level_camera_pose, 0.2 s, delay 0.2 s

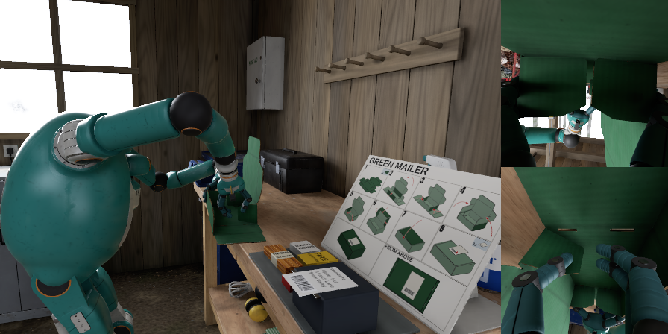R -47 326 1080, 13 90 42, -97 20 -12, 32, tips 0 -25 146, 12 24 147, -12 24 147. L -98 332 1279, 17 47 -87, 98 1 20, 126, tips 0 93 133, 12 -83 140, -12 -87 137. Base. Camera 375, 0 16 99, 100 -1 0
R488582520513590542403520488032t500500500i500500500m500500500 L476583570517547413598501520126t500500500i500500500m500500500 B500500500

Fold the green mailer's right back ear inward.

R492581528512590541403519487031i500501501m500500501 L476583569517547414598501520126t500493504i500508503m500507504
